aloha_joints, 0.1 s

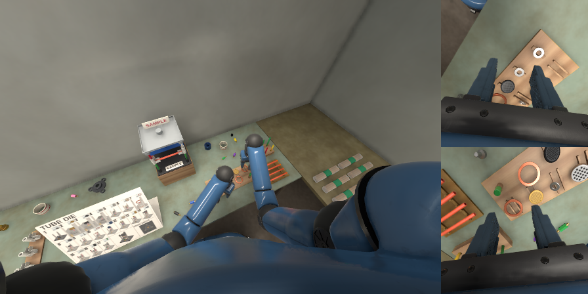R joints 4 9 101 0 -109 3, 489 -244 149, 2 -1 -100, 12 99 0, 50. L joints -46 10 92 0 -101 0, 372 -83 102, 0 0 -100, 72 70 0, 50. Torso joints 785. Base. Camera 102 -13 902, 58 -11 -81, -19 -98 0
[-0.799, 0.173, 1.599, -0.004, -1.770, 0.000, 0.53, 0.068, 0.164, 1.757, -0.005, -1.905, 0.054, 0.53, 0.785, 0.000, 0.000, 0.000]

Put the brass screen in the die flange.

[-0.799, 0.082, 1.673, -0.004, -1.756, 0.001, 0.53, -0.011, 0.149, 1.755, -0.001, -1.888, 0.053, 0.53, 0.785, 0.000, 0.000, 0.000]
